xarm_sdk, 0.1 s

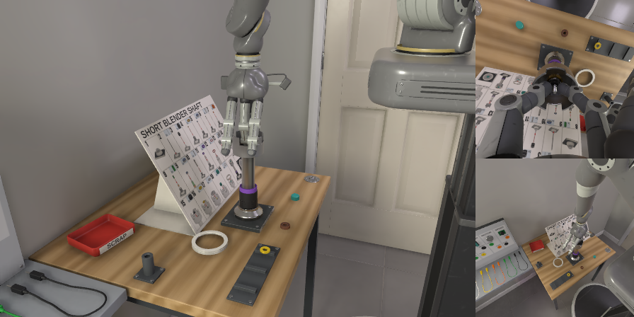R 442 29 1014, 0 0 -100, -16 99 0, 9, tips 0 -17 176, 30 124 158, 0 15 178, -30 119 162. Base. Camera 142 885 1326, 33 -86 -38, -94 -35 -1
arm.set_servo_cartesian([442.1, 29.2, 1014.3, 179.8, 0.1, -170.8])
arm.set_gripper_position(50)
arm.move_thumb(0.0, -17.3, 175.7)
arm.move_index(30.3, 123.8, 157.5)
arm.move_middle(0.0, 14.9, 178.2)
arm.move_ring(-30.3, 118.9, 162.0)
base.move(0.0, 0.0, 0.0)

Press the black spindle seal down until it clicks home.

arm.set_servo_cartesian([442.3, 28.8, 1008.1, 179.8, 0.1, -170.8])
arm.set_gripper_position(0)
arm.move_thumb(0.0, -14.2, 174.1)
arm.move_index(30.3, 119.9, 160.9)
arm.move_middle(0.0, 6.0, 175.3)
arm.move_ring(-30.3, 121.8, 159.2)
base.move(0.2, 0.0, 0.0)
